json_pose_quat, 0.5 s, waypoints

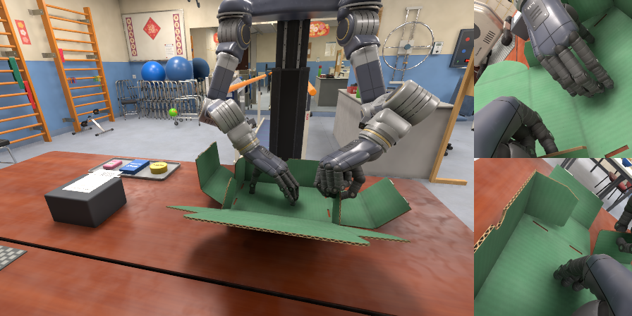R 475 -15 731, 2 3 -100, 16 99 3, 96, tips 16 -9 123, 21 106 124, 5 104 126, -12 106 121, -28 105 102. L 559 125 779, 24 0 -97, -17 98 -4, 0, tips 14 -36 107, 20 -49 107, 7 -46 61, -10 -43 56, -22 -42 51. Base. Camera 1011 24 1052, -90 -22 -38, -24 97 -2
{"right": {"position": [0.475, -0.015, 0.731], "rotation": [0.009, 0.079, 0.997, 0.013], "gripper": 0.096, "thumb": [0.016, -0.009, 0.123], "index": [0.021, 0.106, 0.124], "middle": [0.005, 0.104, 0.126], "ring": [-0.012, 0.106, 0.121], "little": [-0.028, 0.105, 0.102]}, "left": {"position": [0.559, 0.125, 0.779], "rotation": [0.120, -0.087, 0.989, -0.012], "gripper": 0.000, "thumb": [0.014, -0.036, 0.107], "index": [0.020, -0.049, 0.107], "middle": [0.007, -0.046, 0.061], "ring": [-0.010, -0.043, 0.056], "little": [-0.022, -0.042, 0.051]}, "base": [0.000, 0.000, 0.000]}

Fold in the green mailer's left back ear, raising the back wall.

{"right": {"position": [0.472, -0.017, 0.712], "rotation": [0.001, 0.082, 0.997, -0.002], "thumb": [0.017, -0.008, 0.123], "middle": [0.001, 0.113, 0.125], "ring": [-0.012, 0.107, 0.121], "little": [-0.028, 0.104, 0.103]}, "left": {"position": [0.539, 0.124, 0.775], "rotation": [0.156, -0.087, 0.984, -0.015], "thumb": [0.021, -0.057, 0.092], "index": [0.023, -0.033, 0.093], "middle": [0.007, -0.045, 0.063], "ring": [-0.011, -0.043, 0.056], "little": [-0.021, -0.041, 0.051]}}
